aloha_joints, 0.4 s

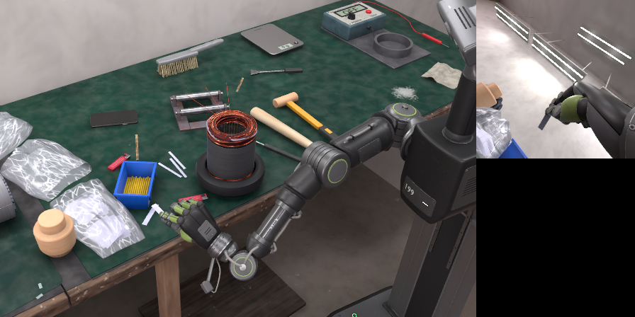R joints 93 -6 11 43 -133 -93 118, 678 -234 909, 38 -90 -21, 30 -10 95, 0, tips 26 46 112, 25 60 112, 7 50 70, -12 46 64, -26 44 58. Torso joints 666. Camera 1015 686 1877, -38 -68 -63, -88 47 3
[1.621, -0.101, 0.194, 0.753, -2.316, -1.630, 2.051, 0.00, 0.026, 0.046, 0.112, 0.025, 0.060, 0.112, 0.007, 0.050, 0.070, -0.012, 0.046, 0.064, -0.026, 0.044, 0.058, 0.666]

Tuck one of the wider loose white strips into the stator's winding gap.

[1.588, -0.102, 0.200, 0.717, -2.326, -1.629, 2.047, 0.00, 0.026, 0.055, 0.109, 0.024, 0.055, 0.111, 0.006, 0.050, 0.070, -0.012, 0.046, 0.064, -0.026, 0.044, 0.058, 0.708]
